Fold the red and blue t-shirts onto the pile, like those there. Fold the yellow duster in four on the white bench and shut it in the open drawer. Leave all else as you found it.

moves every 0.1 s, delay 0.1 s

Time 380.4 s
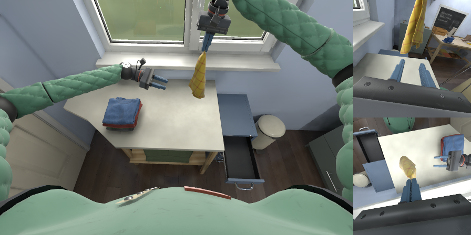C558 R528596395484599494401484497002e641581338 L487648396594528482481500402038e347602318 E500557

R501498499504481501500 L518487495499505498500
R501498499504481501500 L519487495500505498500
R500498498503482501500 L518487495500505498500
R500499498503484501500 L516488496500504498500
R500499499503485501500 L515489497500504498500
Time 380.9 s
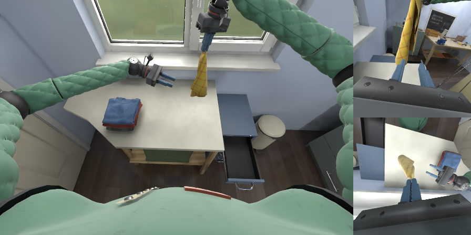C558 R527596395484598495409483461002e641580338 L496641394593524473472500404035e353603324 E500557

R500499499502488501500 L511491497500503499500
R500498498501491500500 L509492497500502499500
R500498498501495500500
L501498498
hold
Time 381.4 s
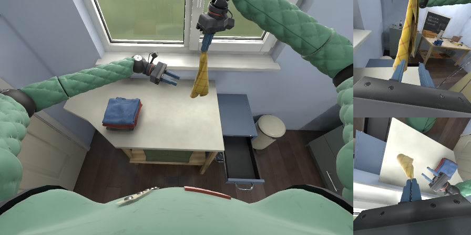C558 R527596395484599495418483446002e641580338 L501638393592522469468501405035e357604326 E500557

hold
hold
hold
hold
R499499499
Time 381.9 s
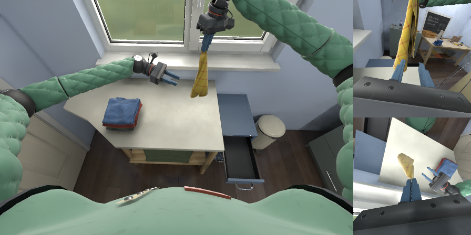C558 R527596395484599495417483446002e641580338 L501638393592522469468501405035e357604326 E500557

hold
R500499498
hold
hold
hold
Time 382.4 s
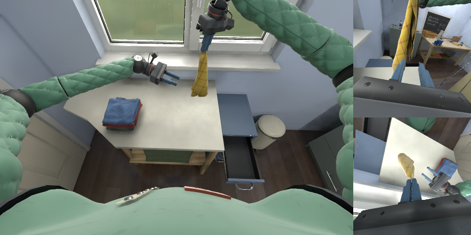C558 R527597395484599495417483446002e641581338 L501638393592522469468501405035e357604326 E500557

hold
hold
hold
hold
hold
hold
